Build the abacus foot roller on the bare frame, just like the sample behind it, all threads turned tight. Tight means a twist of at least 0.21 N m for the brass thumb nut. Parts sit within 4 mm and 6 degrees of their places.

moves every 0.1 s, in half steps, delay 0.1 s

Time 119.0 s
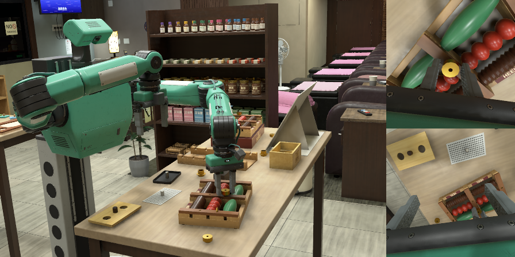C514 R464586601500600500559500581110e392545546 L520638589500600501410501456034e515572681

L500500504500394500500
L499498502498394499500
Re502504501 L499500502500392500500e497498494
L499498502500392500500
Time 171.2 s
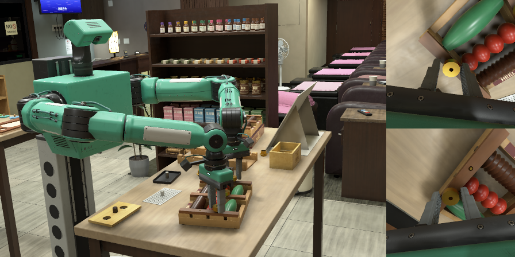C514 R510637556500600500433500575034e418567555 L528638619500600501416500446034e528572711

R499498502500392500500 L497498501500392500500
R499498502500392500500 L497498501500392500500e498500495
R497498501500394500500 L499498502500392500500
R497498501500394500500 L499498502501394498500e498496492
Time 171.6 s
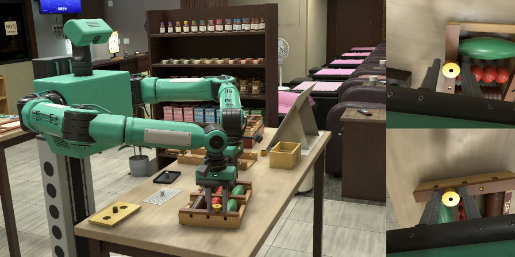C514 R511638556499600500400499506034e419568555 L528638619499600501479501402034e528571711

R497500501501392498500 L497500501501394498500
R499498502501392498500 L498496499498394499500e498496495
R499496502498394499500 L499496502498392499500
R498498504498394499500e504502505 L498498504500392500500
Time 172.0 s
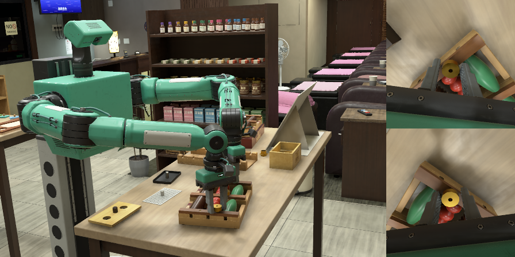C514 R511638556500600500425500434034e418570555 L528638619500600500554500416034e528570711

R496498503500392500500 L499500502500392500500
R498498499500392500500 L500498500500394500500e498500495
R498498499501394498500 L497498501500394500500
R499498502501394498500 L497498501500394500500e498494492
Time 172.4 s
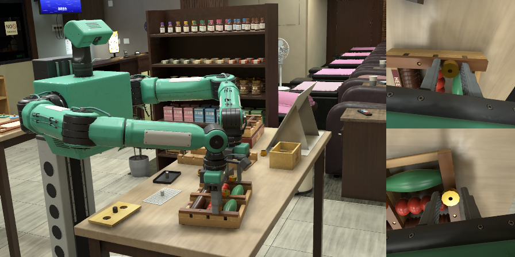C514 R511638556499600500494500400034e418570555 L528638619500600501598500479034e528569711

R496498503500394500500 L497500501500392500500
R497498501500392500500 L499496502500392500500e498498495
R499498502500392500500 L498498504500392500500
R499498502500394500500 L499498502498394499500e498494495
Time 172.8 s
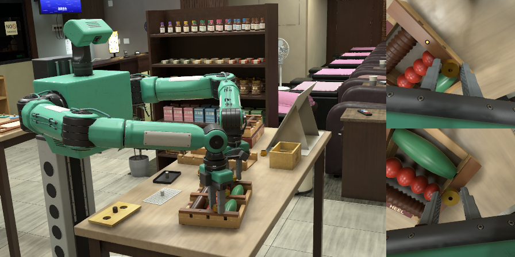C514 R510638556500600500567500425034e418571555 L528638619500600501584499554034e528568710

R499498502500394500500 L497500501498394499500
R497498501501394498500 L497498501500394500500
R497498501501392498500 L497496501499394502500e498498495
R497498501498392499500 L499498502498392499500
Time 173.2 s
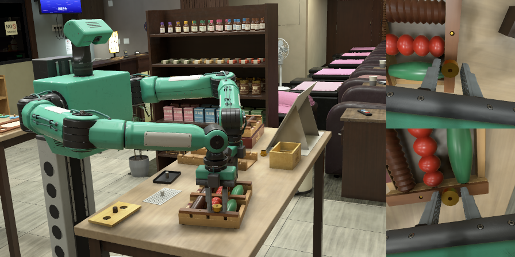C514 R510638556500600500600500494034e418572555 L528638619500600501521499598034e528567710

R499498502498394499500 L499498502500392500500
R499498502500394500500 L499498502500394500500e498496492
R497498501500394500500 L499498502500394500500
R497498501500400500500 L497496501498400499500
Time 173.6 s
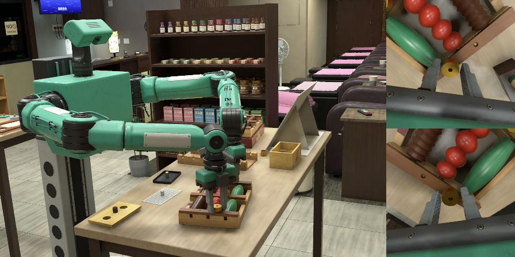C514 R511638556500600500575500566034e418573555 L528638619500600501446499584034e528566710

R497498501500436500500 L497498501500436500500e498500495
R499498502500476500500 L499498502500476500500
hold
hold
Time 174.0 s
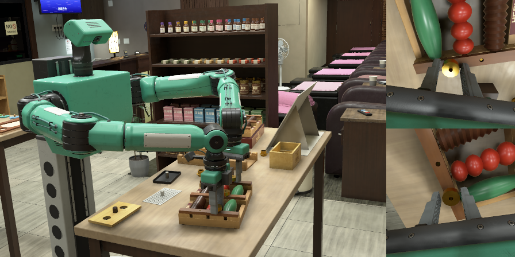C514 R511638556500600500544500590034e418573555 L528638619500600501418499558034e528565710

hold
hold
hold
L498500504
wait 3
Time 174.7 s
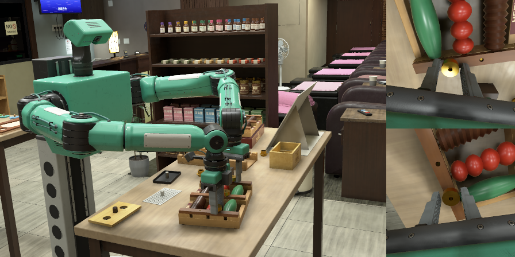C514 R511638556500600500545500589034e418573555 L528638619500600501418499558034e528565710

R497498501500544500466 L499498502500544500466
R497498501500588500500 L499498502500588500500e499508493
R497498501500606500500 L499498502500606500500
R497498501500606500500e506494506 L496498503500606500500e500510496
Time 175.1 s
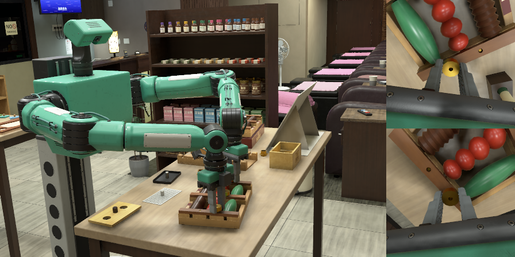C514 R511638556500600500582500557026e418573555 L528638619500600501456499590026e528566710

R497498501500606500500 L496498503500608500500
R497498501500608500500 L498498504500608500500e499506497
R497498501500608500500 L497498505500608500500
R499498502499608502500 L497498505500608500500
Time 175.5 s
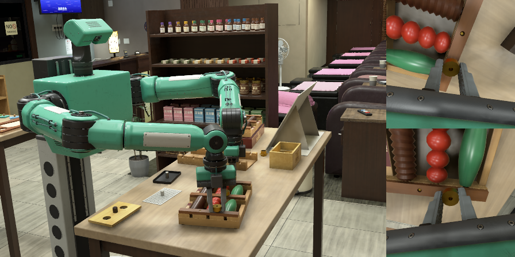C514 R510638556500600500598500482025e418572555 L528638619500600500533500594026e528567711

R499498502499608502500 L497498505500608500500e500510496
R499498502500608500500 L499498506500606500500
R497498501500608500500 L499498506503606499500e498502495
R497498501500608500500 L499498506503608499500
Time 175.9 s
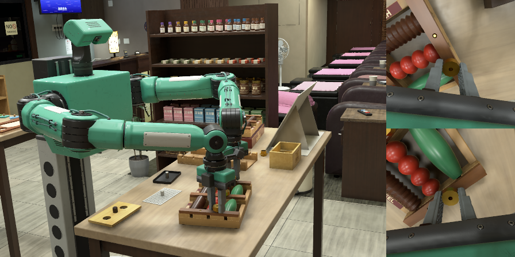C514 R510638556500600500556500417025e418571555 L528638619500600500590500544026e528568711

R498498499500608500500e508494507 L502498505501608498500e500506496
R498498499500606500500 L503498504500606500500
R498498499500606500500 L503498504500606500500
R498498499502608501500 L502498505501608498500e499504497
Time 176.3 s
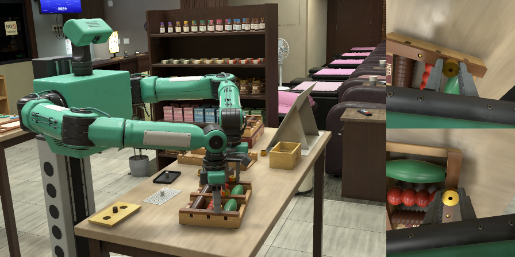C514 R510638557500600500482500402025e418570555 L528638619500600500594500467025e528570711

R498498499502608501500 L502498505501608498500
R499498497500608500500 L502498505501608498500
R499498497500608500500 L503498504501606498500e499506497
R497498496500608500500 L503498504501606498500
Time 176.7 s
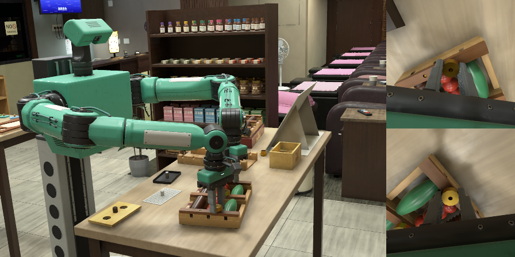C514 R511638557500600500418500443025e418569555 L528638619500600500543501410025e528571711

R497498496499608502500 L503498504501608498500e498500495
R497498496499608502500e510498507 L503498504500608500500
R497498496500608500500 L503498504500606500500
R497498496499608502500 L503498504501606498500
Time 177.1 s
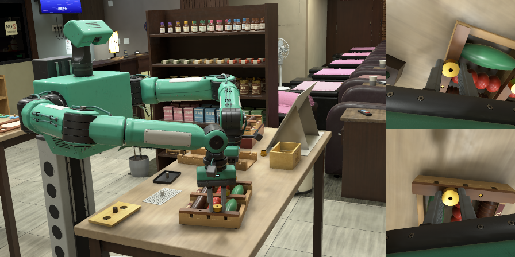C514 R511638557500600500402500519025e418568555 L528638619499600501467501406025e528571711

R495498497499608502500 L500498504498608499500
R495498497499608502500 L500498504500608500500e499502497
R495498497501608503500 L500498504501606498500
R495498497502600501500 L499498502500600500500
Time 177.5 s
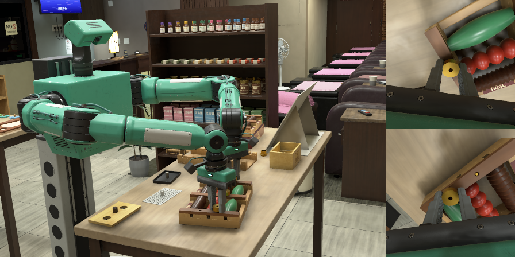C514 R511638557500600500444500583025e419567556 L528638619500600501410500457025e528572711

R495498497500564500500 L499498502500564500500
hold
L498498504500504500500
hold
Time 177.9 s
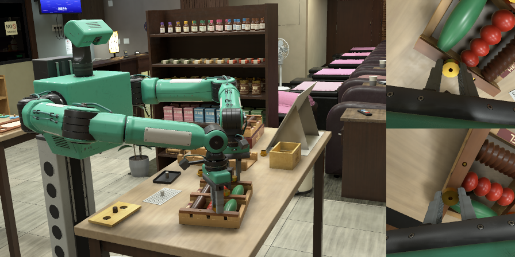C514 R511638557500600500469501595025e419567556 L528638619500600500401500484025e529572711

hold
R497498501500500500500 L497498501500500500500
hold
hold
hold
R497498501500500500500
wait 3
R497498501500492500510 L497498501500492500510
R496498500500456500509 L499498502500456500509
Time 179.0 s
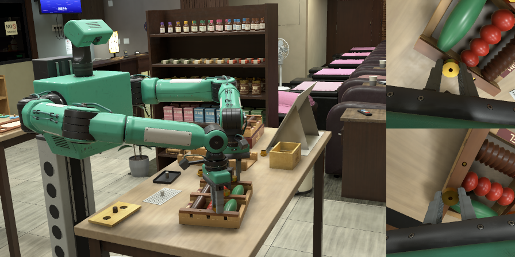C514 R511638557500600499469501595026e419567556 L528638619500600501401500484027e528573711

R496498500500416500500 L499498502500416500500
R497498501500396500500e505512503 L498498504500396500500e498498495
R497498501500394500500 L498498504500394500500
R497496501500394500500 L499498502501394498500
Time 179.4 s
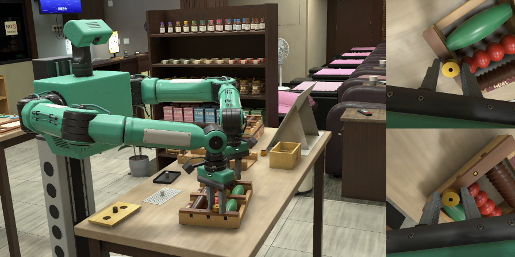C514 R511638556500600500421500561034e418568555 L528638619500600501428500431034e529572711

R497498501500394500500 L499500502500392500500e498500495
R499498502500392500500 L500498500500392500500
R499498502498392499500 L499496502500392500500
R499498502499392497500 L497498501500394500500e498500495
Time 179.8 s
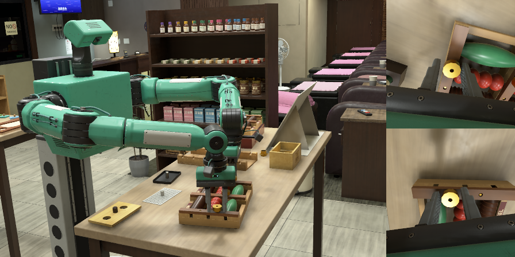C514 R511638556499600500401499487034e418570555 L528638619500600501498501400034e529572711

R497498501500394500500 L497500501500394500500
R497498501500394500500 L497498501500394500500
R499498502500394500500 L499498502500392500500e498498495
R497498501500394500500 L499498502500394500500
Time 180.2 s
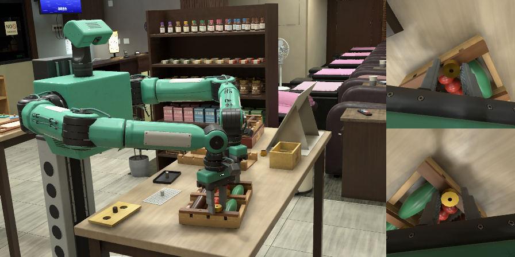C514 R511638556499600500439500421034e418571555 L528639619500600500569501428034e529571711

R497496501501392498500 L499498502500394500500
R497498501501392498500 L497498501500394500500e498500495
R499500502498394499500 L497498501500392500500
R499498502498394499500 L497498501500392500500e498492492
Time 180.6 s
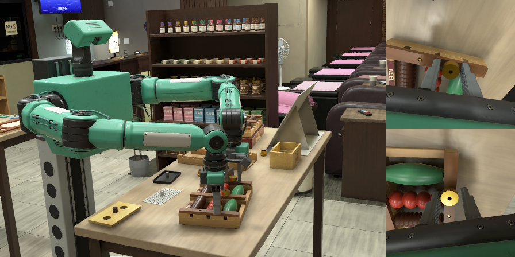C514 R510638556500600500513500401034e418572555 L528638619500600501600500497034e528571711

R498498504500394500500e506500506 L499498502500394500500
R497496501500392500500 L499496502500394500500
R497496501500392500500 L497498501500392500500
R497498501500394500500 L499500502500392500500
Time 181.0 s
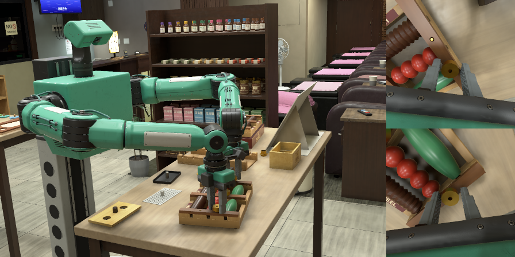C514 R511638556500600499579500439034e418572555 L528638620500600501573500569034e528570711

R499500502500394500500 L499498502500394500500e498498495
R499498502500392500500 L499498502500394500500
R497498501500392500500 L497496501498392499500e498492495
R497498501500394500500 L497498501500392500500
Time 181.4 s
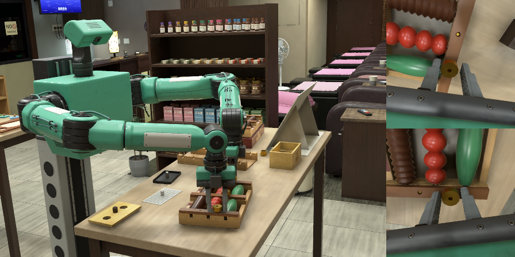C514 R511638556500600499599500513034e418573555 L528639620500600501502499600034e528568711

R497498501500394500500 L499498502500394500500
R499498502500394500500 L499500502500394500500e498500495
R499498502500400500500 L499498502498400499500
R499496502500436500500 L497496501498436499500
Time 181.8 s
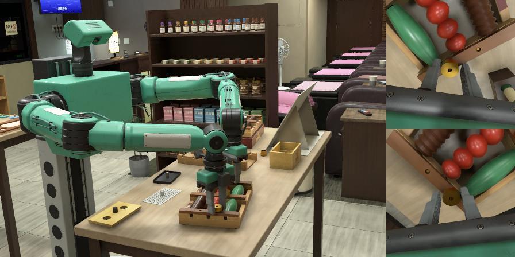C514 R511638556500600500562501579034e418574555 L528639620500600501431499573034e528567711

R497496501500476500500 L497496501500476500500
hold
hold
R499498502500544500466 L499500502500544500466
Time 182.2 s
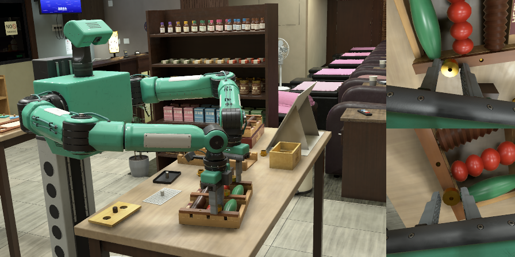C514 R511638556500600500546501589034e418574555 L528638619500600501419499558034e528568711

R499498502500588500500 L499498502500588500500e499504497
R497498501500606500500 L499498502500606500500
R497498501500606500500 L498498504500608500500
R497498501500606500500 L498498504500608500500e500508500
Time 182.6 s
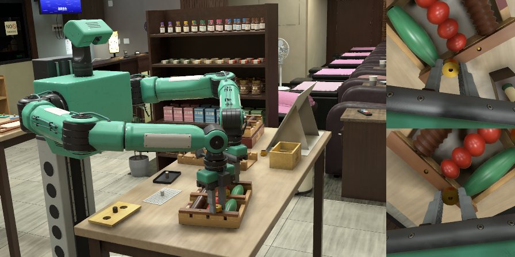C514 R511638556500600500588500548026e418573555 L528638619500600501466499594026e528569711

R497498501500608500500 L498498504500608500500
R497498501500608500500 L498498504500608500500
R499498502500608500500 L498498504500606500500e499506497
R499498502500608500500e508496507 L498498504500608500500
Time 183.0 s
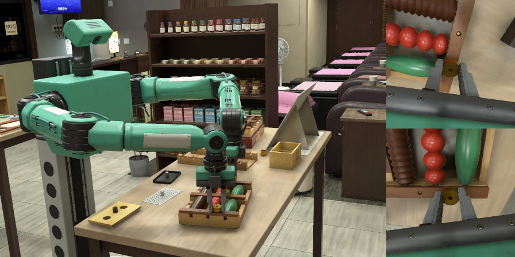C514 R510638556500600500596500471025e418573555 L528639619500600500543500590026e528570711

R499498502500606500500 L498498504500608500500
R500498500500606500500 L497498505500608500500e499506493
R500498500499608502500 L499498506501608498500
R500498500499608502500 L500498504501606498500
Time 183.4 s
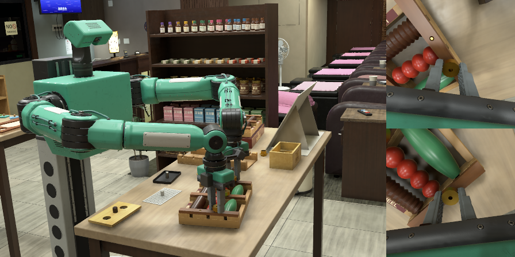C514 R510638556500600500548500412025e418572555 L528639619500600500594500534026e528570711

R500498500500608500500 L500498504502606501500e499506497
R498498499500608500500 L501498503500608500500
R498498499500606500500 L500498504501608498500
R498498499500606500500 L500498504501606498500e498502495
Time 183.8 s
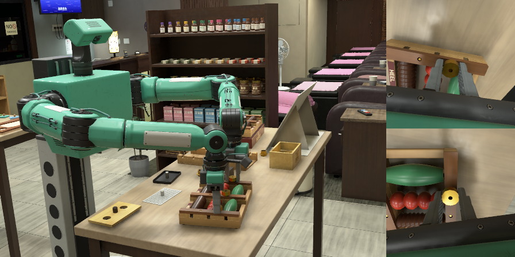C514 R511638557500600500471500404025e418570555 L528639619500600500590500457025e529572711

R498498499500608500500 L500498504501606498500
R496498498500608500500 L500498504501608498500
R497498496500608500500e508492507 L500498504501608498500e501504494
R497498496502608501500 L500498504501608498500
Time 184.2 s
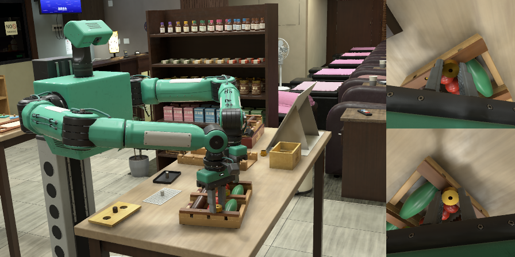C514 R511638557500600500412500452025e418570555 L528639619500600500533500406025e529572711

R497498496500608500500 L500498504501606498500
R496500495499608502500 L500498504501606498500e499504497
R495500497499608502500 L500498504501606498500
R495500497499608502500 L500498504501608498500e498502495
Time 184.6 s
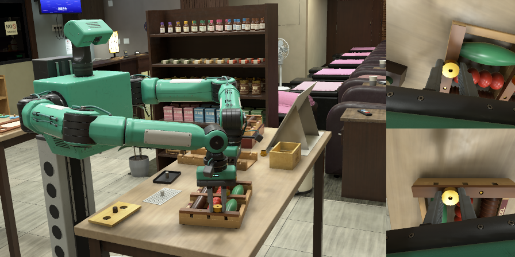C514 R511638557500600500404500529025e418568555 L528639619500600501457500410025e528573711

R495500497499606502500 L500498504500608500500
R493500496501606503500 L500498504500606500500e499504497
R493500496501600503500 L500498504500598500500
R492500498501564503500 L500498504500564500500
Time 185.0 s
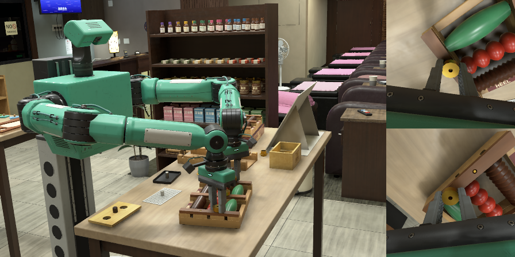C514 R511638557500600500452500588025e419567556 L528639619500600501406500466025e528573711

hold
R494500499501504503500
hold
R497498501500500500500 L497498501500500500500
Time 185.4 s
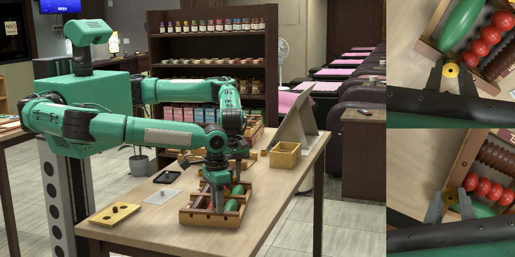C514 R511638557500600500470500595025e419567556 L528639619500600501401500485025e529573711

hold
hold
hold
R497498501500500500500
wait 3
R497498501500492500510 L497498501500492500510
R496498500500456500509 L499498502500456500509
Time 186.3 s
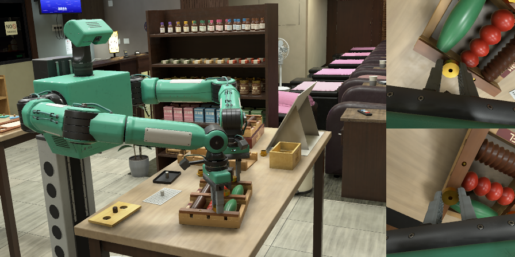C514 R511638557500600500468500595035e419567556 L528639619499600501401500483035e528573711

R494498499500416500500 L500498504500416500500
R496498500500396500500 L500500504501396498500e501500498
R497498501500394500500 L499498502501394498500
R497498501500394500500 L500496500500394500500
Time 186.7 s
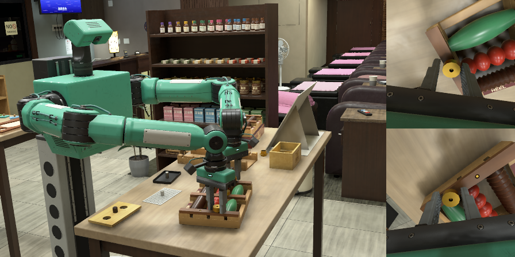C514 R511638556500600500416500554034e418568555 L528639619500600501434501425034e529573711

R497500501500392500500 L499498502500392500500e501502498
R499500502498392499500 L499500502500392500500
R499498502498394499500 L497498501500394500500e500498496
R499496502500394500500 L497498501500394500500
